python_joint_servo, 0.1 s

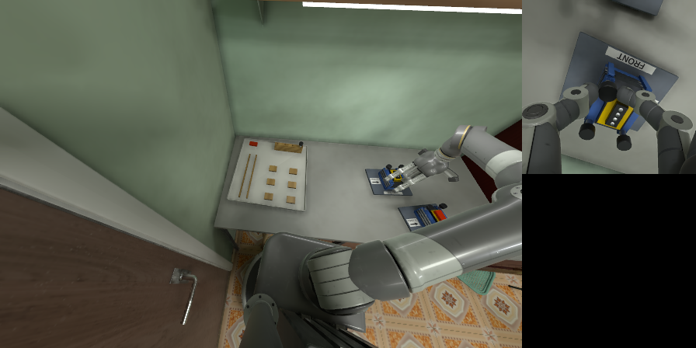R joints 65 64 50 70 -71 79 -159, 593 -427 109, 0 0 -100, -54 84 0, 20, tips 0 -25 177, 30 125 157, 0 19 176, -30 126 155. Torso joints 830. Base. Camera 7 173 835, 52 13 -85, 24 -97 0
arm.servo_j([1.136, 1.111, 0.874, 1.225, -1.237, 1.384, -2.773])
arm.gripper.move(0.020)
arm.move_thumb(0.000, -0.025, 0.177)
arm.move_index(0.030, 0.125, 0.157)
arm.move_middle(0.000, 0.019, 0.176)
arm.move_ring(-0.030, 0.126, 0.155)
torso.move(0.830)
base.move(0.000, 0.000, 0.000)

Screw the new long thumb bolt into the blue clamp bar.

arm.servo_j([1.136, 1.112, 0.874, 1.222, -1.237, 1.385, -2.775])
arm.gripper.move(0.004)
arm.move_thumb(0.000, -0.005, 0.171)
arm.move_index(0.030, 0.126, 0.156)
arm.move_middle(0.000, 0.000, 0.168)
arm.move_ring(-0.030, 0.126, 0.156)
